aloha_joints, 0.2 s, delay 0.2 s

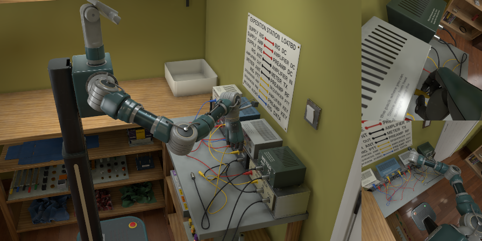R joints 64 37 -65 83 54 -103 140, 613 -193 126, 19 35 -92, -13 -92 -38, 0, tips 18 36 105, 19 56 107, 6 45 63, -11 44 55, -22 42 51. Torso joints 731. Base. Camera 72 -1411 1031, 19 84 -51, 97 -23 -1
[1.125, 0.644, -1.134, 1.452, 0.935, -1.792, 2.442, 0.00, 0.018, 0.036, 0.105, 0.019, 0.056, 0.107, 0.006, 0.045, 0.063, -0.011, 0.044, 0.055, -0.022, 0.042, 0.051, 0.731, 0.000, 0.000, 0.000]

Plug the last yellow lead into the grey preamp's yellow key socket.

[1.094, 0.701, -1.127, 1.573, 0.950, -1.817, 2.501, 0.00, 0.021, 0.048, 0.099, 0.021, 0.045, 0.100, 0.006, 0.046, 0.061, -0.010, 0.044, 0.055, -0.022, 0.042, 0.050, 0.731, 0.000, 0.000, 0.001]
